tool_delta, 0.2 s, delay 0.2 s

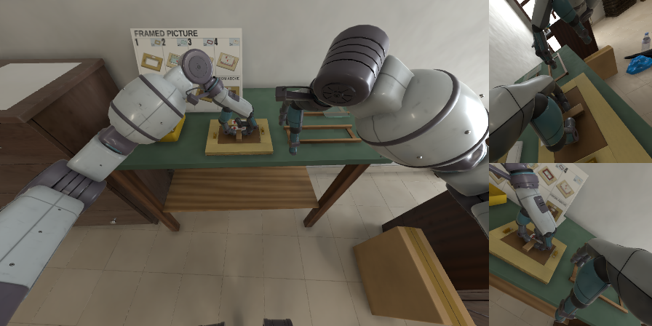R 134 324 386, -1 100 0, -3 0 100, 110, tips 21 -7 154, 30 123 155, 6 123 154. L -19 399 470, 0 100 0, -100 0 -3, 6, tips 24 -38 132, 27 -74 135, 9 -54 91. Base. Camera 414, 0 77 64, 100 0 0

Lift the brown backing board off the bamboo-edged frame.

R500500500500500500499t500500500i500500500m500500500 L476500500500500500494t501492498i502509497m500501494
